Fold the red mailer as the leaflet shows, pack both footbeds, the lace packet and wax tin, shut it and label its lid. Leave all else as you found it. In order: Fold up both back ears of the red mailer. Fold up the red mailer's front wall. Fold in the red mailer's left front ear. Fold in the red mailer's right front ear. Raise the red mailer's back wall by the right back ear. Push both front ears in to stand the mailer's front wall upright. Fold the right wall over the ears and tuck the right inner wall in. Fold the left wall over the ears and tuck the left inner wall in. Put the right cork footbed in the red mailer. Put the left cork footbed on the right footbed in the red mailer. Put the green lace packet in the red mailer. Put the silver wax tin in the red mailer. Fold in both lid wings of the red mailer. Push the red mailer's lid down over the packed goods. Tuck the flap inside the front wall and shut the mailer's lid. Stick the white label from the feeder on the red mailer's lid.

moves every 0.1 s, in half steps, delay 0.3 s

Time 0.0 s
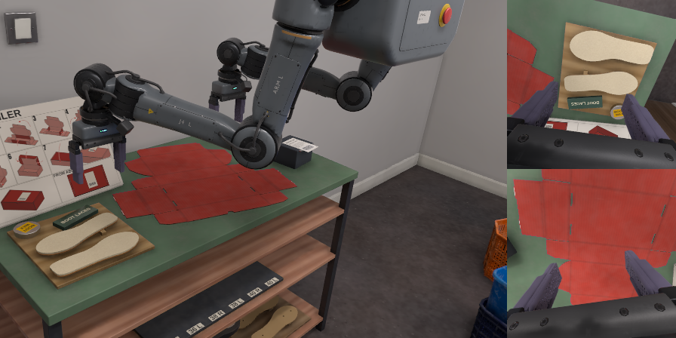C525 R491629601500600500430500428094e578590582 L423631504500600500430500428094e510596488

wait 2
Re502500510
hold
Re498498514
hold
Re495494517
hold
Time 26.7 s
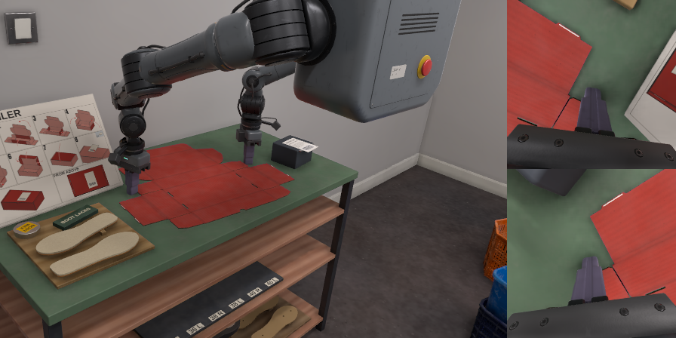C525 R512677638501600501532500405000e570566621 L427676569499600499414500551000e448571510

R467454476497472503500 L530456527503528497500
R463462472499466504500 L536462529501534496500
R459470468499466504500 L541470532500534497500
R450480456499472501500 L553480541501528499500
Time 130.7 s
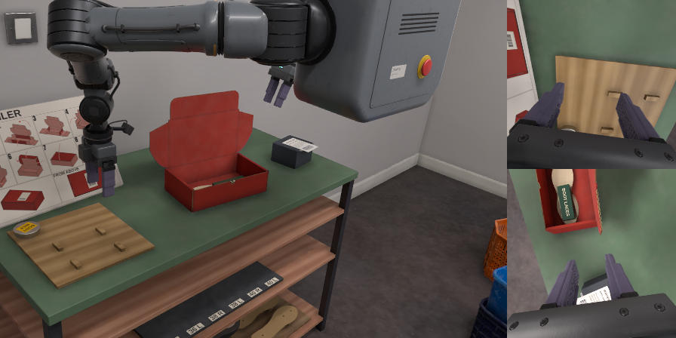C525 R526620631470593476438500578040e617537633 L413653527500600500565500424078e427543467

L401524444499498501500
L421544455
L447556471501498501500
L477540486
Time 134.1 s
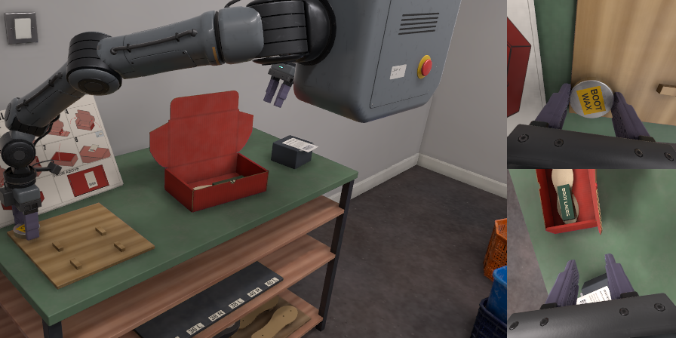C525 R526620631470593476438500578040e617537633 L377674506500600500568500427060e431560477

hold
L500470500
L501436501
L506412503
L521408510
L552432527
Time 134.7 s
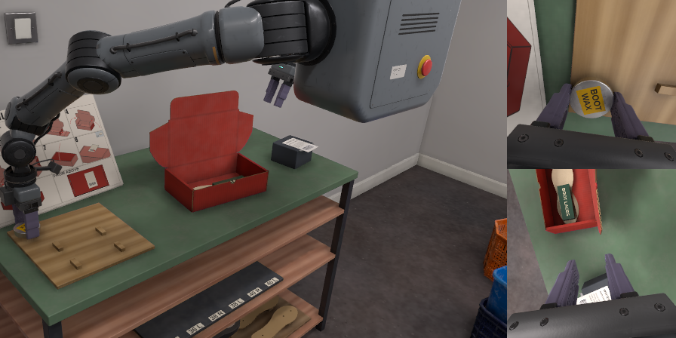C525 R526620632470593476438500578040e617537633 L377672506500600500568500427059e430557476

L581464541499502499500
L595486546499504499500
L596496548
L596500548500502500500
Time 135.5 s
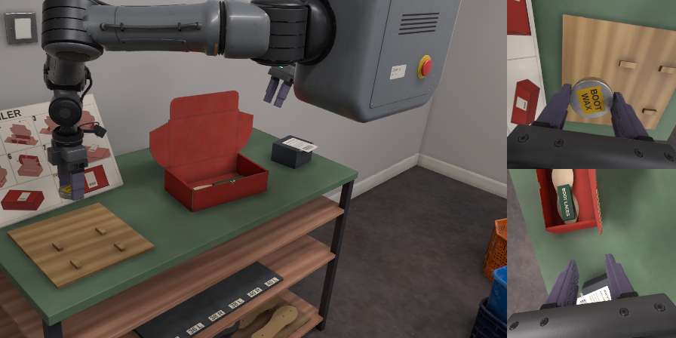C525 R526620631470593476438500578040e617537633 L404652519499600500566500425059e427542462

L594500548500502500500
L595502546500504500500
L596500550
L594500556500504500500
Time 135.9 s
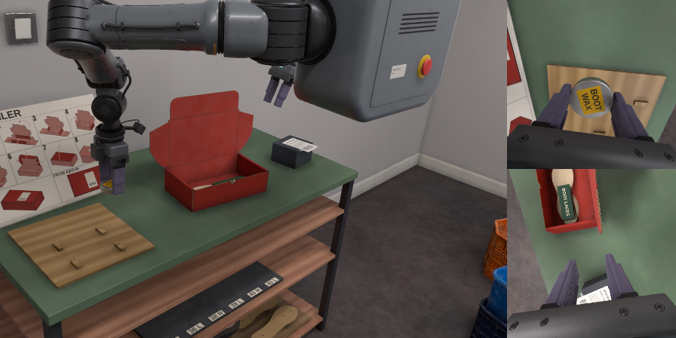C525 R526620632470593476438500578040e617537633 L426652531500600500564500423059e427542469

L589500560
L585500565
L580500570
L575500577
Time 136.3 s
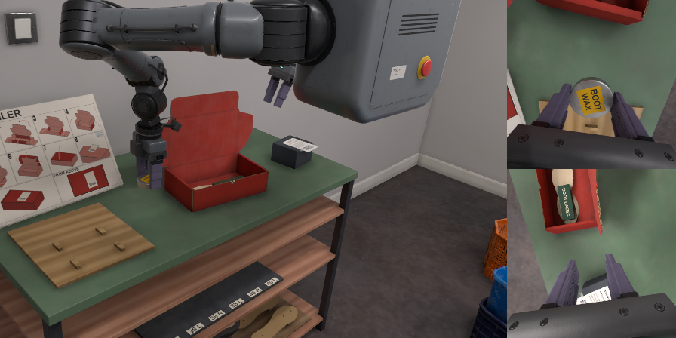C525 R526620631470593476438500578040e617537633 L447652542499600500562500422059e429545482

L573500580e544508592
L571500579
L565500573
L541500544
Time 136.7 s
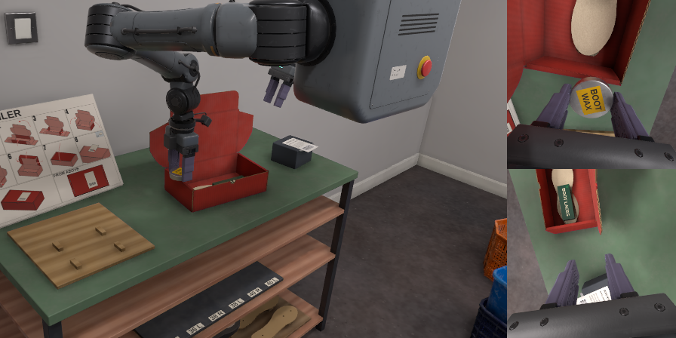C525 R526620631470593476438500578040e617537633 L465652557499600500562500421059e435549500

L513500515
L497500500
hold
L500506500
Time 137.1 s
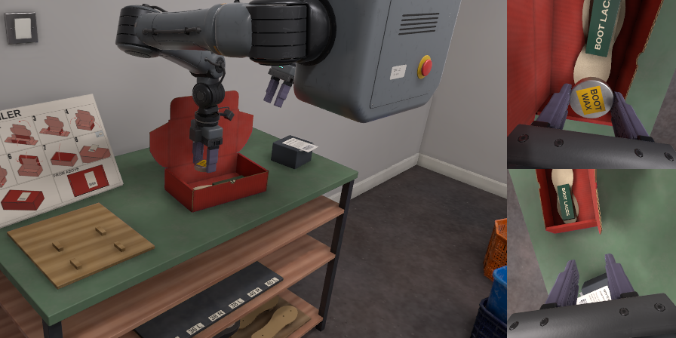C525 R526620632471593476438500578040e617537633 L479652572500600500562500421059e445550516

L499536499
L499566496
L501576496500502500500
L500572497
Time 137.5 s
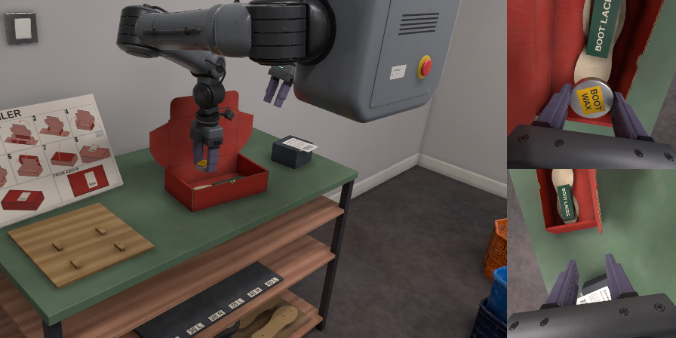C525 R526620631470593476438500578040e617537633 L478653572499600500562500421059e445551516

L499554499
L499534499500500500515
L499516501
hold
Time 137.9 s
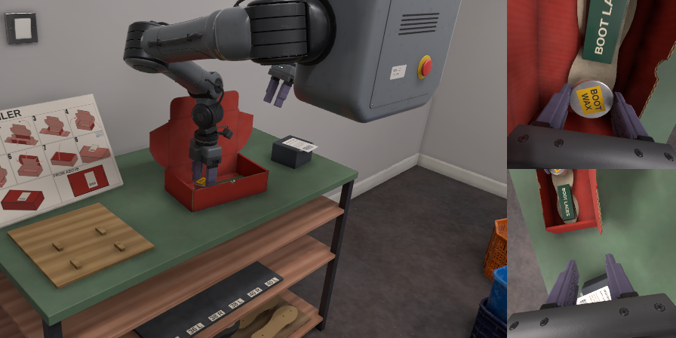C525 R526620631470593476438500578040e617537633 L478668572500600499561500421059e449559518

hold
hold
hold
L500456500
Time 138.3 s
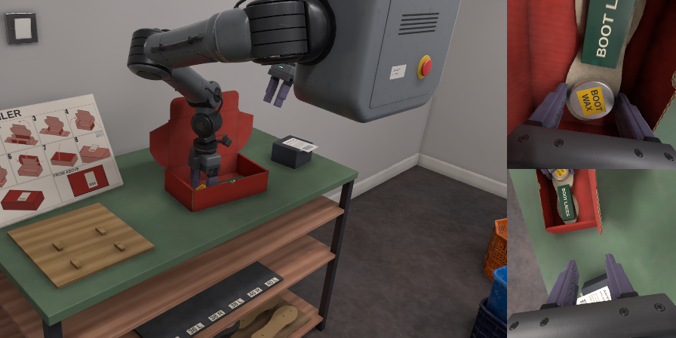C525 R526620631470593476438500578040e617537633 L478673572500600499561500421074e450562518

L499412499
L486400497501500499500
L473408493503500494492
L453420485507500490500
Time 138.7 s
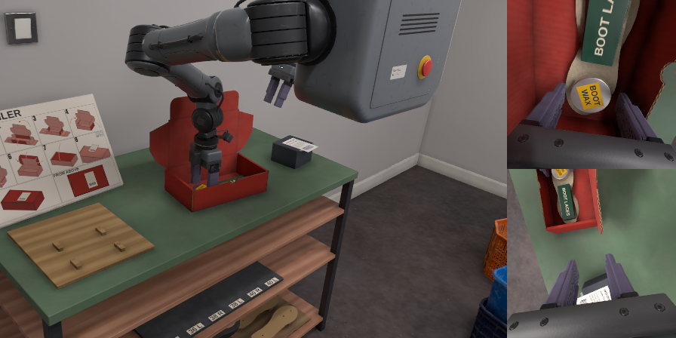C525 R526620631470593476438500578040e617537633 L478666572500600500561500421074e449560517

L436432479510500487486
L426442478510500484500
L424446478510500484479
L424446478511500486500
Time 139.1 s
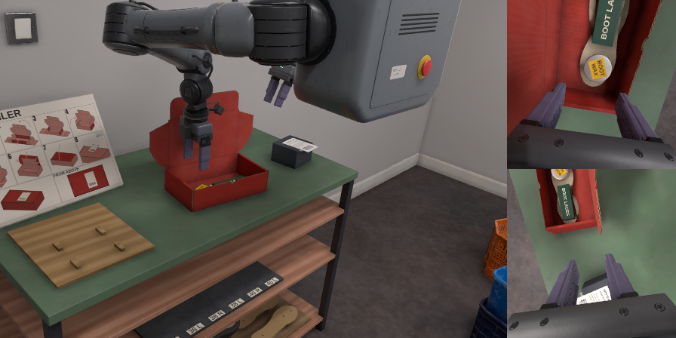C525 R526620632470593476438500578040e617537633 L470647569505600504561500421074e440548509

L425446476511500486494
L423446475511500483500
L422444476513500484494
L422446476511500486500
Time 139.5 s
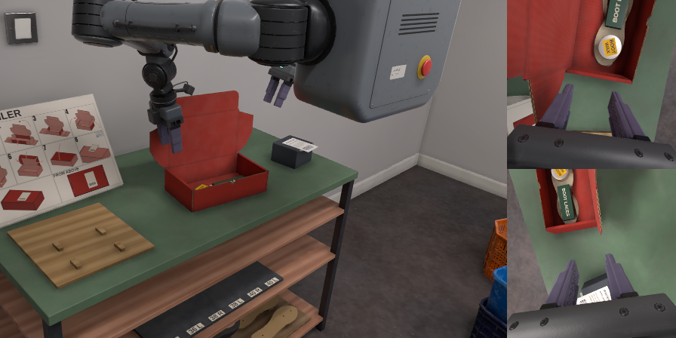C525 R526620631470593476438500578040e617537633 L453635564516598513561500421047e430541490

L431450479510500487500
L458470489506500491500
L486490497
hold
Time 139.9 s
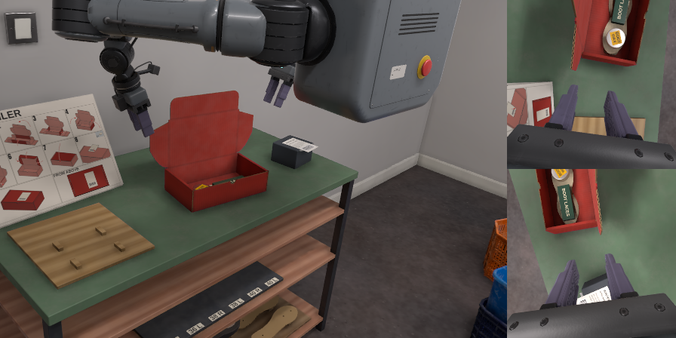C525 R526620631470593476438500578040e617537633 L436622559527594521561500421041e427536475

hold
hold
R497500503 L499502501 B499500500
R494500509 L496502507 B496501499
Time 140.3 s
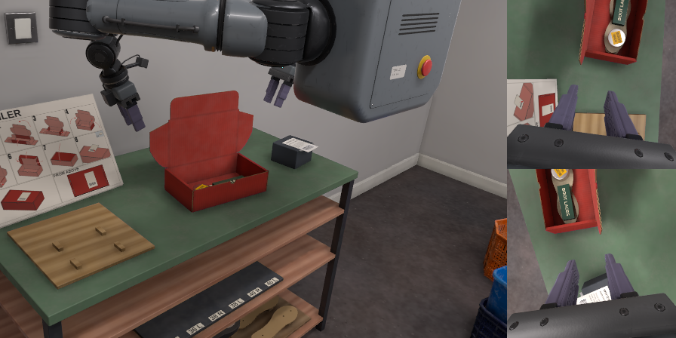C525 R526620632470593476438500578040e617537633 L433620558530593523561500421041e427535472

R490500513 L493500510 B493502498
R486500514 L490500510500498500500 B491503497
R485500519500498500500 L487500513 B489504496
R482500521 L487500516 B488505495
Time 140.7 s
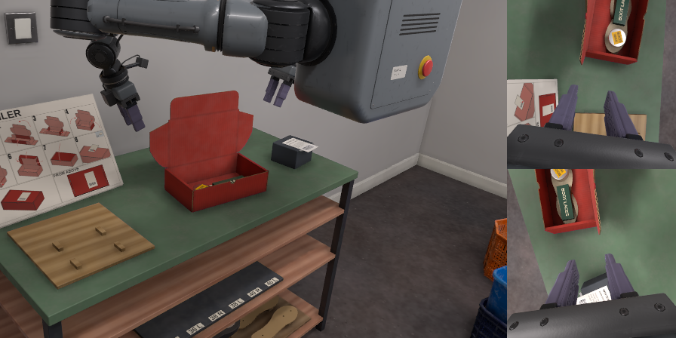C525 R526620632470593476438500578040e617537632 L432620558530593523561500421041e427535472

R482502521500498500500 L488500516500498500500 B487505495
R482502522 L486500517 B487505496
R482500522501498499500 L486500517500498500500 B488505496
R484500523 L488500516 B488505496
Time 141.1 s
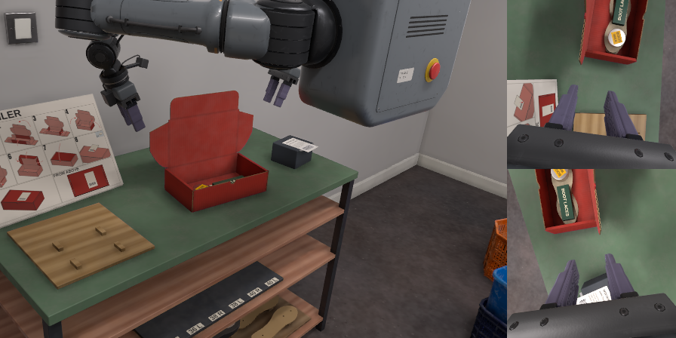C525 R526620632470592476438500578040e616537628 L432620558530593522561500421041e429535473

R484500520500498500500 L489500514 B490504496
R489500514 L490500510500498500500 B492503497
R492498512 L492500509 B494502498
R495498506 B496501499
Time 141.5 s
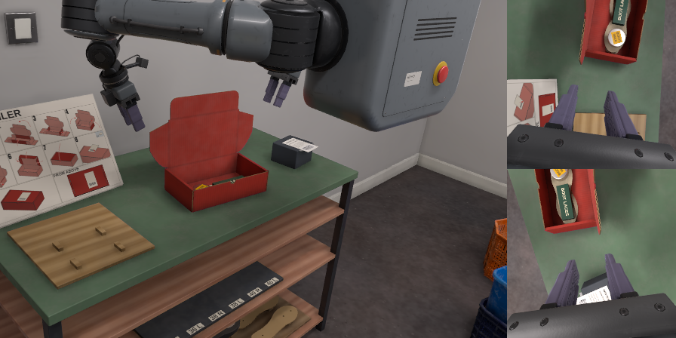C525 R526620632471593477438500578040e613536622 L432620558530593522561500421041e432535473

L499500501
hold
hold
hold
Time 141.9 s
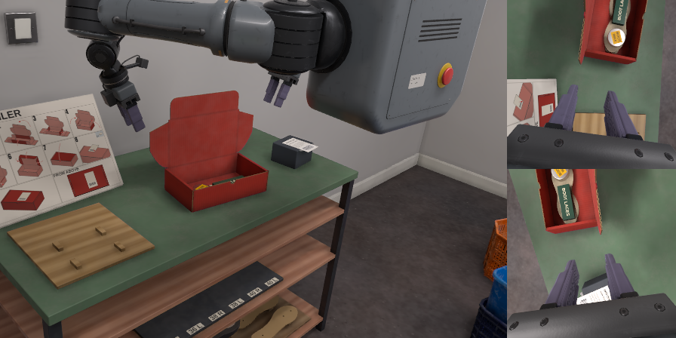C525 R526620631471593476438500578040e613536619 L433620558530593523561500421041e433535473

hold
R460514487495502506500 L520512540504500493500
R421526476489502512500 L540526578508500486500
R423536475489502509500 L543534575508500488500
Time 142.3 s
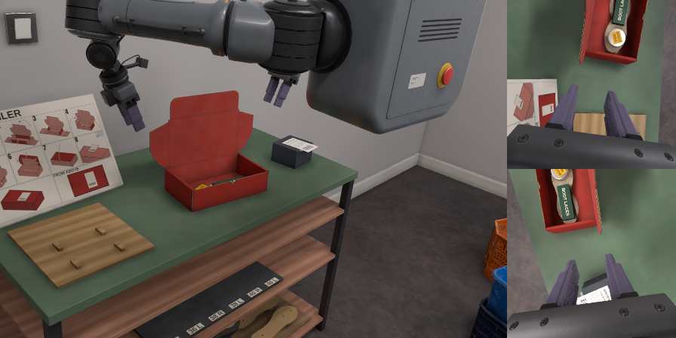C525 R526620632471593477438500578040e613536619 L432620558530593523561500421041e433535474

R444542478493502507500 L535540554505500491500
R465548479 L528548531
R480544484 L522546518
R488526492 L512528508
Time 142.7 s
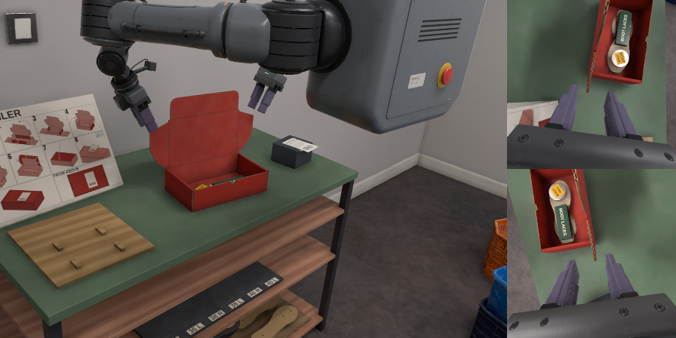C525 R512626627465589471439502579040e604541619 L440626572537589527561498421041e437540483

hold
hold
R500498500500500500460 L500500500500500500460
hold
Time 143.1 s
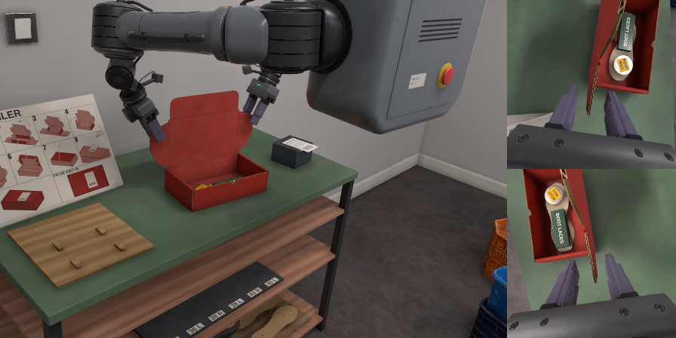C525 R508634624464588470439502579040e599546618 L444634575538588527561498421041e439545489

L500500500
R500500500
hold
hold
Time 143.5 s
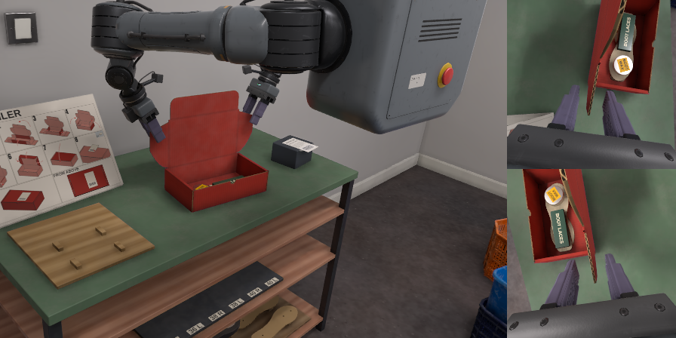C525 R508633624464588470439502579040e599546618 L444634575538588527561498421029e439545489

hold
hold
hold
hold
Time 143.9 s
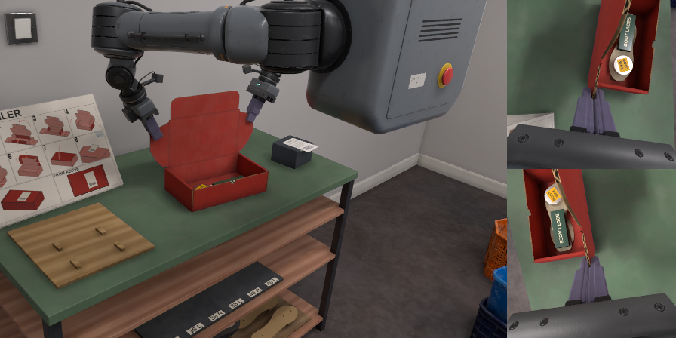C525 R508633624464588471439501579002e599546618 L444634575538588527561498421005e439545489

R502502491500520500507 L507500495501480501507
R506502484500542500500 L512500490501458501500
R509502478501548501500 L516500485501452501500
R508502480501548501500 L517500488504452501500
R505502480501548501500 L518500492504452501500
R503504479501548501500 L521500492504452501500
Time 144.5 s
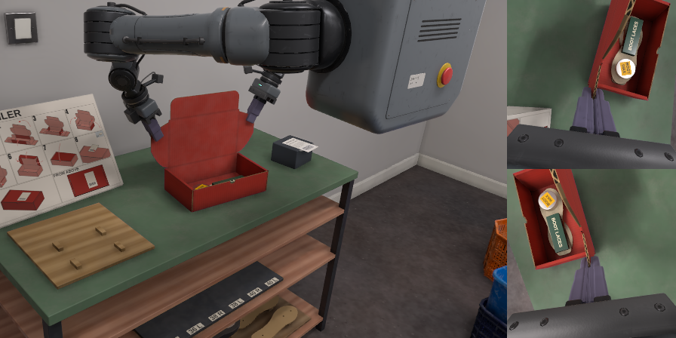C525 R509633623459588477453501588001e605548618 L445634574533589533573499431005e437547482

R503504479501548501500 L521502492504452501500
R502504477501548501500 L521502492504452501500
R501506479501548501500 L521504495506452503507
R499506477501546501500 L521506495506452503507
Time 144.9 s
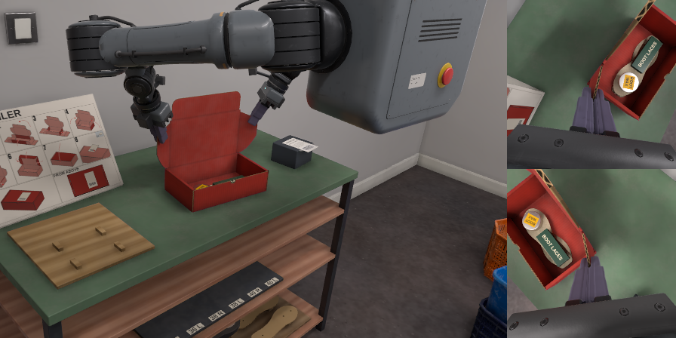C525 R510633619452588496488498599002e615551617 L448634571516588544593502462005e434551469

R499506477501546501500 L521506495504450501500
R498508476501548501500e465514500 L521508495503452500500
R498510476500548503500e453514498 L522508496504452501500
R498510476499546501500 L522510496506452500500
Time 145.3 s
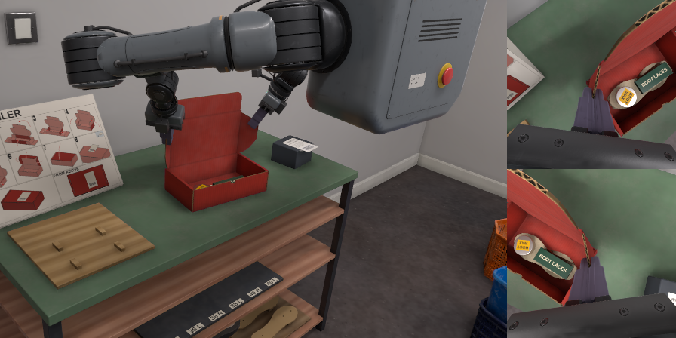C525 R511633615452586516525496597002e616555617 L452634570497587550600504498003e434555465

R498512476497546503500 L522512496506454497500
R496514475496544504500 L522514496504454496500
R499518475495542506500 L525516493505456494500e520522546
R502522472495538506500 L525522491505460494500
